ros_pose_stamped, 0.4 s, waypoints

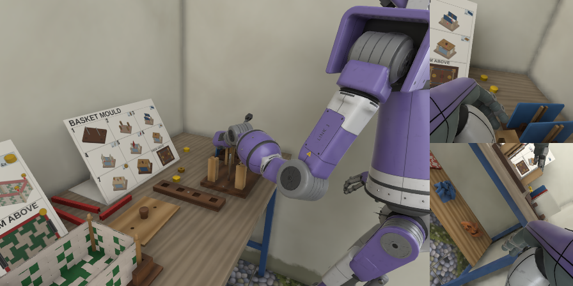R 96 -201 769, 31 -18 -93, 80 58 15, 96, tips 15 -12 123, 21 106 124, 4 106 125, -13 107 122. L 530 127 915, 32 -70 -64, -91 -41 0, 37, tips 15 -21 124, 24 -73 126, 7 -73 126, -10 -40 66. Base. Camera -193 823 1303, 71 -61 -36, -64 -77 4
right_pose: {position: {x: 0.0960, y: -0.2012, z: 0.7690}, orientation: {x: 0.459, y: 0.869, z: -0.008, w: 0.183}}
right_gripper: {position: 0.0960}
right_thumb: {thumb_x: 0.0150, thumb_y: -0.0121, thumb_z: 0.1231}
right_index: {index_x: 0.0211, index_y: 0.1057, index_z: 0.1242}
right_middle: {middle_x: 0.0040, middle_y: 0.1064, middle_z: 0.1253}
right_ring: {ring_x: -0.0125, ring_y: 0.1067, ring_z: 0.1216}
left_pose: {position: {x: 0.5303, y: 0.1267, z: 0.9153}, orientation: {x: 0.760, y: -0.493, z: 0.356, w: 0.229}}
left_gripper: {position: 0.0374}
left_thumb: {thumb_x: 0.0150, thumb_y: -0.0206, thumb_z: 0.1245}
left_index: {index_x: 0.0239, index_y: -0.0732, index_z: 0.1258}
left_middle: {middle_x: 0.0065, middle_y: -0.0729, middle_z: 0.1259}
left_ring: {ring_x: -0.0099, ring_y: -0.0404, ring_z: 0.0656}
base: {forward: 0.0000, left: 0.0000, turn_left: 0.000}

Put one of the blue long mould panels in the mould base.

right_thumb: {thumb_x: 0.0149, thumb_y: -0.0120, thumb_z: 0.1231}
right_index: {index_x: 0.0211, index_y: 0.1056, index_z: 0.1243}
right_ring: {ring_x: -0.0126, ring_y: 0.1067, ring_z: 0.1216}
left_pose: {position: {x: 0.5875, y: 0.1001, z: 0.9331}, orientation: {x: 0.800, y: -0.518, z: 0.256, w: 0.163}}
left_thumb: {thumb_x: 0.0153, thumb_y: -0.0203, thumb_z: 0.1245}
left_index: {index_x: 0.0238, index_y: -0.0736, index_z: 0.1257}
left_middle: {middle_x: 0.0066, middle_y: -0.0725, middle_z: 0.1259}
left_ring: {ring_x: -0.0099, ring_y: -0.0404, ring_z: 0.0661}
base: {forward: -0.0001, left: 0.0002, turn_left: 0.000}
